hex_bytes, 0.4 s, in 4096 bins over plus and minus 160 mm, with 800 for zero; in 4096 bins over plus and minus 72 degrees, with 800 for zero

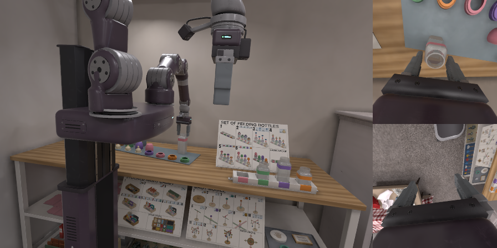R 74 15 423, 0 100 0, 18 0 98, 94. L -6 311 1363, 0 100 0, -92 0 39, 59. Base. Camera 455, 1 17 98, 100 -5 0

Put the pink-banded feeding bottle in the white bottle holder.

8008008008008008000008097FB7D6801804800A65800800800
